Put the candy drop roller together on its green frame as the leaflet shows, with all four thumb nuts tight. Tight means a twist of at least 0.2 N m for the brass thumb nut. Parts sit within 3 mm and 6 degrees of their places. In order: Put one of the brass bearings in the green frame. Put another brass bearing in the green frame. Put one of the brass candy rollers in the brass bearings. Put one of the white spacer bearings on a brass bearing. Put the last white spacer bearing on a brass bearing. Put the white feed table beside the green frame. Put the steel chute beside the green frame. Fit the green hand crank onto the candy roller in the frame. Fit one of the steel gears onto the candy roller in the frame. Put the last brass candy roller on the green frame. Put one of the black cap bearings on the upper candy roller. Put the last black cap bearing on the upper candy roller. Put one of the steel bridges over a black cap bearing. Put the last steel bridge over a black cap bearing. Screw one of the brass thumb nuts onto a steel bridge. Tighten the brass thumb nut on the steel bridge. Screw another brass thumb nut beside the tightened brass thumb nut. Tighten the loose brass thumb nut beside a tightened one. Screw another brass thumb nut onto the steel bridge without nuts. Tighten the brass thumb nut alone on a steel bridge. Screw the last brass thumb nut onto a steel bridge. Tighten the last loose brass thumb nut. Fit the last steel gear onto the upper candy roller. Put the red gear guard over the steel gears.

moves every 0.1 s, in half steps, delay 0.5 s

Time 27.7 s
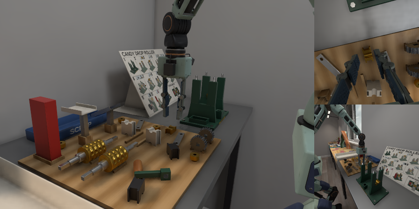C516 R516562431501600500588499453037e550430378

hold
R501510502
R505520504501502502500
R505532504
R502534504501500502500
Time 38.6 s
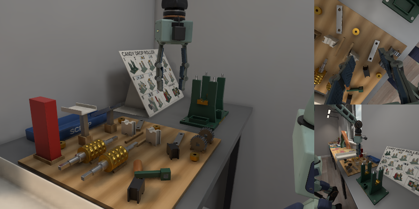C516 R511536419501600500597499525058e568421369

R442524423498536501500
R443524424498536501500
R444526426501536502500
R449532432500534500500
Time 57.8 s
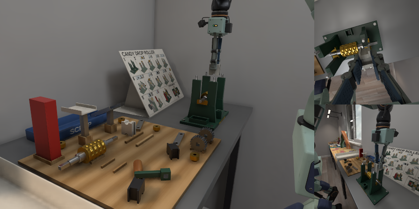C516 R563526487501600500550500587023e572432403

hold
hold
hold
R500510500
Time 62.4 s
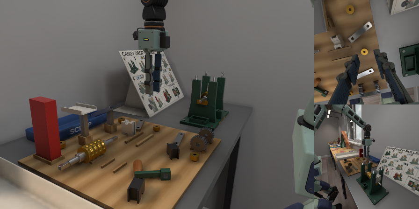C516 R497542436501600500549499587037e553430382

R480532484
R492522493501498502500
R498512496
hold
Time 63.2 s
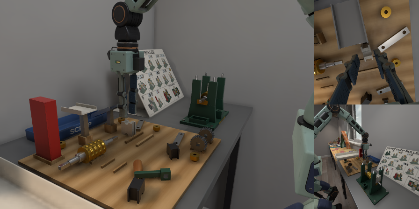C516 R479557422500600500548500588037e539438380

R502540504
R501544502
R500536500
R500522500
R500508500
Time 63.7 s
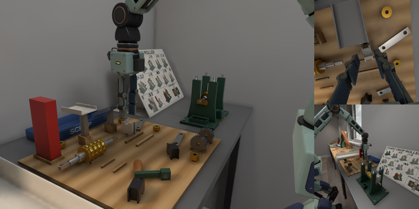C516 R479558422500600500548500588037e539439380

hold
hold
R501500502498500501476
hold
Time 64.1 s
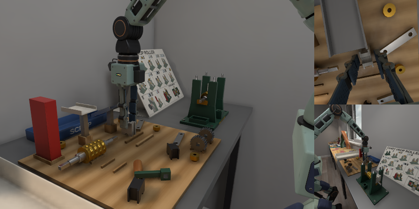C516 R480567422500600500548500588037e535442382

hold
hold
hold
hold
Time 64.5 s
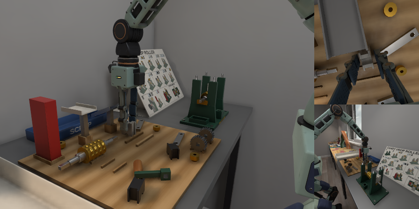C516 R480568422500600500548500588037e535443382

R499496498
R499488498
R500476500
R499464503
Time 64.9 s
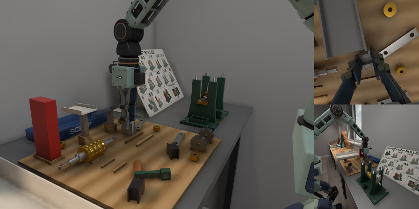C516 R480568423500600499548501588023e535443383

R500464500
R500474500
R500484500
hold
hold
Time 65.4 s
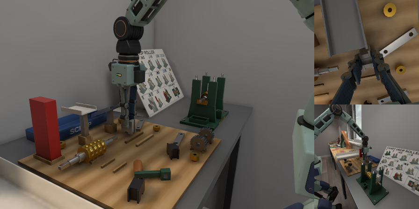C516 R480565422499600500548501588023e536442382

hold
hold
R506490503
R514480508
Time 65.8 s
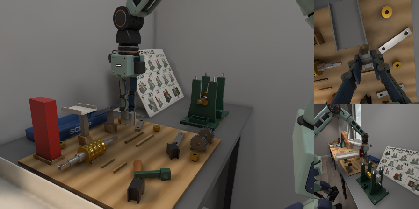C516 R480559423499600500548501588023e539439381

R533468518
R549458528
R566452537499502498500
R576450543
R579452544
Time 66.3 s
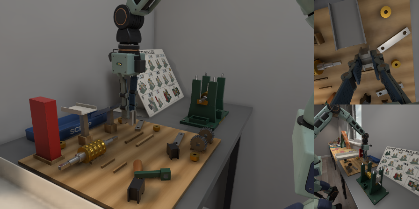C516 R480558423500600500548501588023e539439381

R579450544
R579450544
R579450544
R579450544
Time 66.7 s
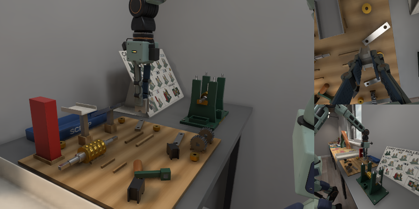C516 R492549430500600500549501587023e547433381

R580450545
R580450545
R577450545500502500500
R580450545
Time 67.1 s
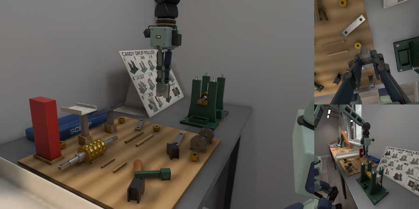C516 R510538439500600499549501587023e559427381

R579454544
R573468542
R566490537
R544520526
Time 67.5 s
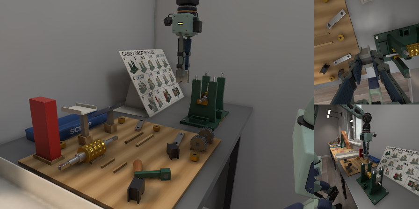C516 R527527449500600499549501587023e568423380

R521540514
R506538503
R502524499
R499510498
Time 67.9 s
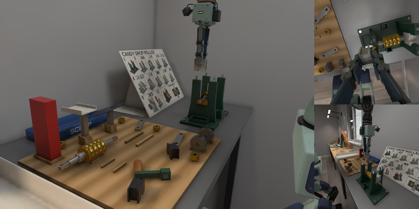C516 R544518458500600499550501587023e575422381

hold
hold
hold
R501504502
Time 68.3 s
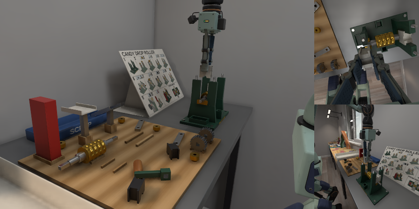C516 R548525461500600499550501587023e574423384

R500508504500502500500
R499510503
R501510502
R500510500
R500508500
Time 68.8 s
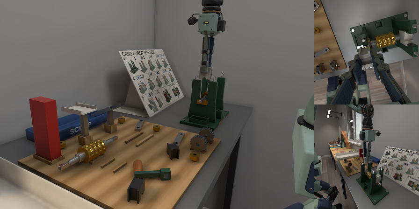C516 R548526460500600499550501587023e574423384

hold
R500502500
hold
hold
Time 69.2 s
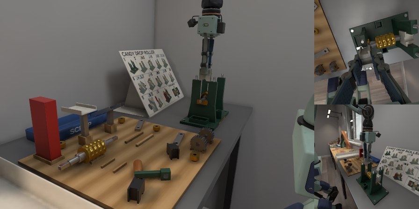C516 R548528461500600499551501586023e573423385

R500508500
R500520500
R500532500
R500538500
R502540499
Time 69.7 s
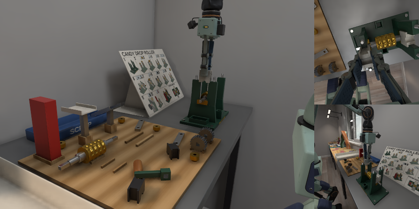C516 R548529461500600499551501586023e573423385

R500540500502500499500
R500540500
R501538502
R503528501
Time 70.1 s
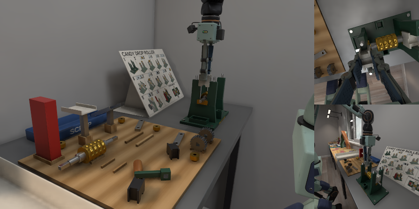C516 R548535461500600499551501586023e572424387

R501518502
R501508502
R501502502500500500515
R501502502500500500509
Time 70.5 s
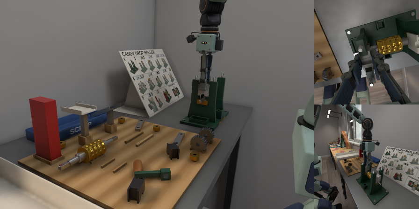C516 R548543461501600500550500586023e570426390

hold
R499500498
hold
hold
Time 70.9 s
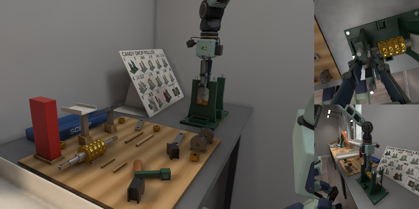C516 R548547461500600499550501586023e569427392

hold
R500486500
R500470500
R500444500
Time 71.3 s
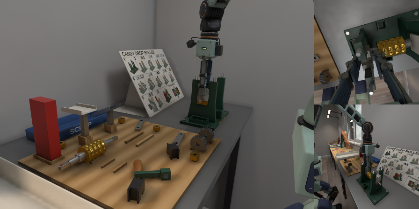C516 R548547461500600499550501586032e569427392

R497420499
R491402496
R479404486
R450438471
R419476456499500498500
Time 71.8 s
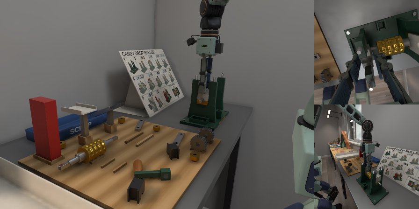C516 R548544461500600499550500586032e570426391

R403504448
R402514446497500499538
R405516447
R404518445
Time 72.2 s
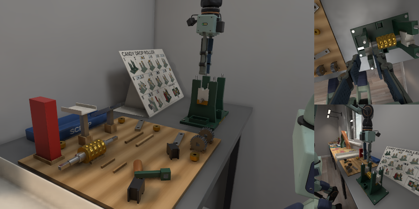C516 R546525460500600500551500586032e574422383

R404516445500500500500
R405516447e452516492
R405516447
R404516445500498500500
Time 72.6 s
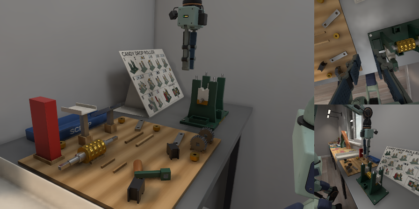C516 R527523450501600499551500586032e570423380

R405516447
R403516448498500501500
R405516447
R405516447500500500500
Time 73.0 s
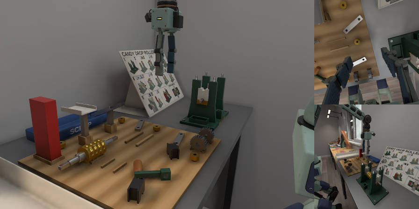C516 R506526438502600499551500586070e561425379

R405516447
R405516447
R408516448
R411518451498500501500
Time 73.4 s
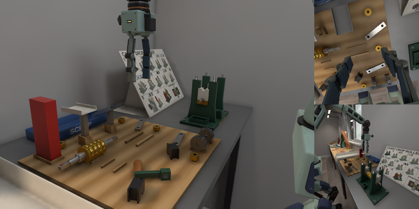C516 R485530427502600499550500586070e550431378

R427520458
R445522471
R467522482
R485520493
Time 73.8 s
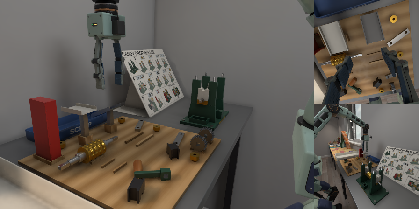C516 R464533415503600499550499586070e537439376

hold
R500502500
hold
hold
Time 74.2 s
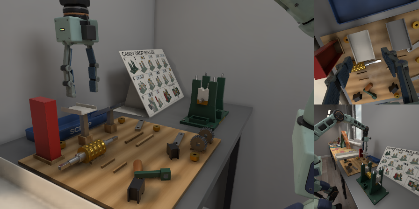C516 R448537406503600498551500586070e526450375

R500512504
R501526506501500497500
R500540504
R501544502
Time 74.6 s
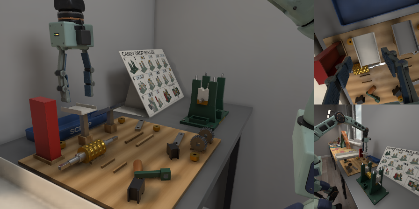C516 R446540405503600498550500586070e524452375

R501536502
R500522500
R500510500
hold
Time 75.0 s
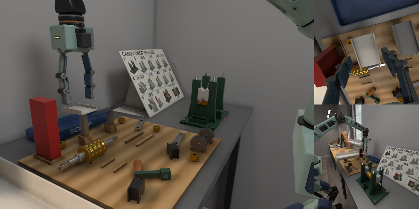C516 R446543406503600498550500586070e523453375

R500500500
R500500500500500500474
hold
hold
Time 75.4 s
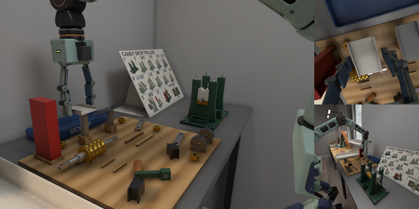C516 R446550406504600498550499586070e522455376

hold
hold
hold
R500498500
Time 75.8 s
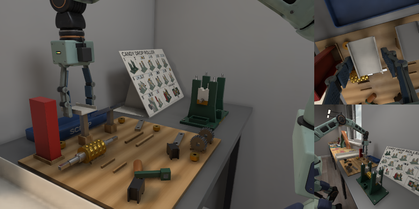C516 R446551406504600498550499586065e522455376

R500490500
R500476500
R500458500
R500448500
R500458500
R500472500
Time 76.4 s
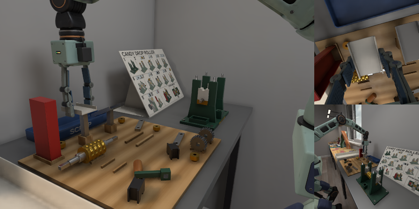C516 R446551406504600498550499586055e522455376

hold
hold
R500500500
hold
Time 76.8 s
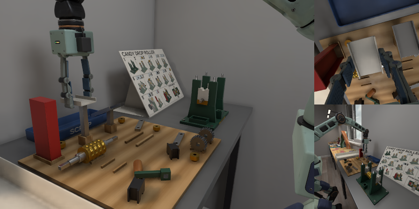C516 R446543406504600498550499586055e523453375

R500496500
R500486500
R504472503
R512450509
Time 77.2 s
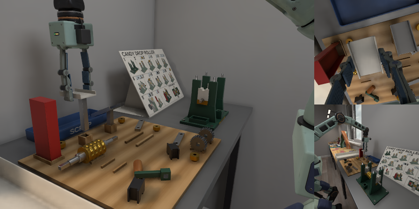C516 R446539406504600498550499586055e524453375

R524432519
R542428534
R560436547
R573452558500500500500
R578468562
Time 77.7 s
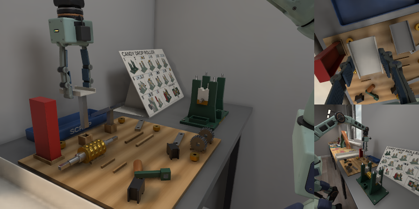C516 R447536406504600498550499586055e524452375

R581482565500500500500
R581488565
R582492567500500500500
R582492567
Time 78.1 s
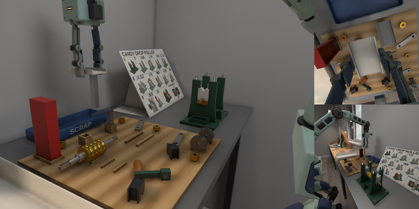C516 R455522413504600499550499586055e532444377

R585492568
R585492568502500499500
R582494567
R582494567501500502500
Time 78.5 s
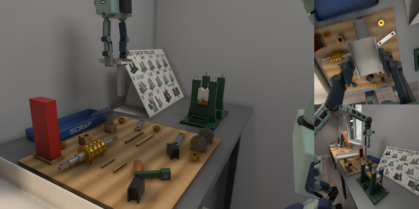C516 R473517427503600499550500586055e544435380

R582492567
R584492566
R582494567502500499500
R582494567
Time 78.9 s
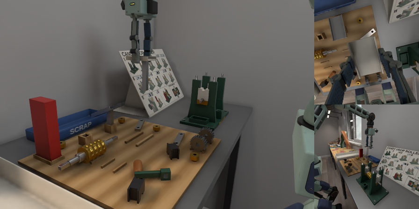C516 R491516442502600499550500586055e553431383

R580498563
R578508562
R570522557
R562532550503500501500e505510525
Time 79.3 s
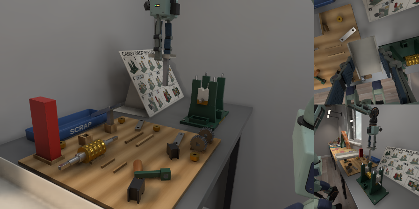C516 R509515456501600499550500587055e560429387

R550542541
R540552531
R531558524
R519558514
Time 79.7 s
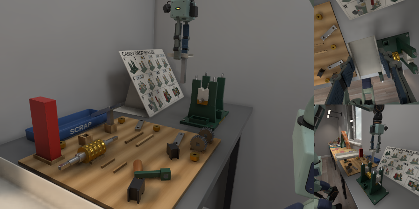C516 R527515470501600499550500587055e564430393

R509554509
R505550504
R504536503
R503524501
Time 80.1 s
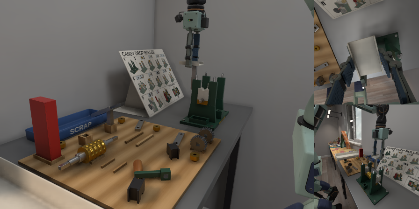C516 R539524479501600500550500587055e565432399

hold
R500502500
hold
hold
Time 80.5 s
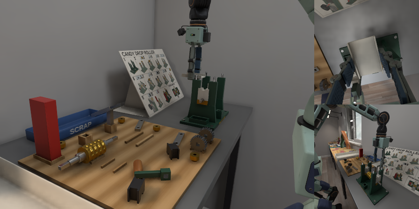C516 R541537482501600500550500587055e564435403

R499502503
R499506503
R499510503
R501510502
R500508500
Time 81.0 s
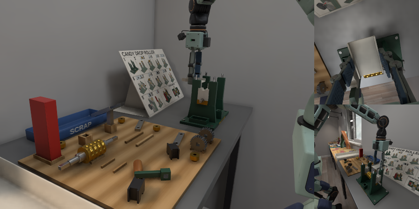C516 R542540482501600500550499587055e564436404

R500506500
R500504500
hold
hold
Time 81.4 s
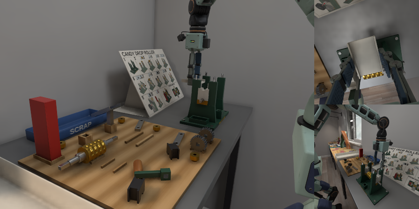C516 R542542482501600500550499587055e563437405

hold
R502506499
R502514499
R500524500
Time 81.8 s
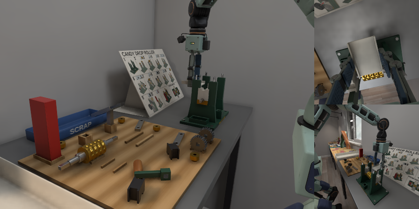C516 R542543482501600500550499587055e563437405

R499528498
R499524498
R500514500
hold
R500502500498500501515
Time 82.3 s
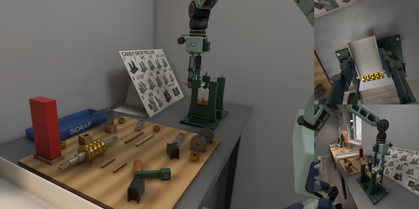C516 R542545482501600500550499587055e563438406

R500500500500498500510
hold
R500500500500500500500
hold
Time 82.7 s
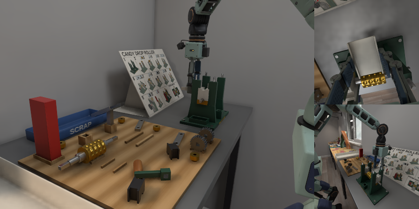C516 R542550482501600500550499587055e562439407

R500500500
hold
hold
hold
